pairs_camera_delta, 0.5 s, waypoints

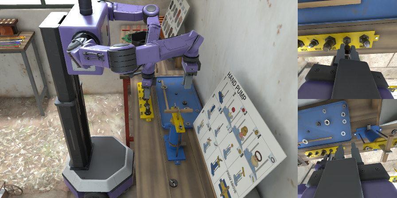R 174 -69 1160, -2 79 62, 9 62 -78, 24. L -7 -22 1396, -1 78 62, -17 61 -77, 18. Base. Camera 931, 2 -79 -62

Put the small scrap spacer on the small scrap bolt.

R: position x=+0 y=+0 z=+0 | L: position x=-1 y=+6 z=+7 rotation rx=-0.5 ry=-0.3 rz=+0.3 grip=-6 | base forward=+0 left=+0 turn_left=+0.0
